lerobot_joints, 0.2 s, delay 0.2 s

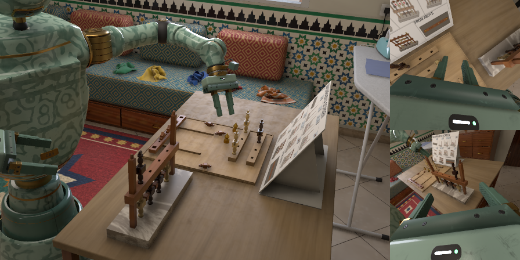R joints 89 76 -83 131 -68 26 -42, 461 -157 264, 36 88 -33, 93 -38 0, 110. L joints 105 99 -95 111 -100 64 -30, 472 459 194, 53 -21 -82, -37 -93 0, 34. Torso joints 281. Base. Camera 1219 -505 752, -60 66 -46, 72 69 6
{"right_j1.pos": 88.9, "right_j2.pos": 75.7, "right_j3.pos": -82.7, "right_j4.pos": 130.5, "right_j5.pos": -68.3, "right_j6.pos": 26.4, "right_j7.pos": -42.4, "right_grip.pos": 100, "left_j1.pos": 104.7, "left_j2.pos": 99.0, "left_j3.pos": -95.2, "left_j4.pos": 110.6, "left_j5.pos": -100.4, "left_j6.pos": 64.3, "left_j7.pos": -29.5, "left_grip.pos": 31, "t1.pos": 281.2, "forward.pos": 0.0, "left.pos": 0.0, "turn_left.pos": 0.0}

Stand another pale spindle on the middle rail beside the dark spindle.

{"right_j1.pos": 86.9, "right_j2.pos": 75.6, "right_j3.pos": -80.7, "right_j4.pos": 130.3, "right_j5.pos": -69.0, "right_j6.pos": 26.9, "right_j7.pos": -42.1, "right_grip.pos": 100, "left_j1.pos": 106.7, "left_j2.pos": 98.4, "left_j3.pos": -107.8, "left_j4.pos": 100.1, "left_j5.pos": -91.9, "left_j6.pos": 54.3, "left_j7.pos": -40.0, "left_grip.pos": 31, "t1.pos": 281.8, "forward.pos": 0.0, "left.pos": 0.0, "turn_left.pos": 0.0}
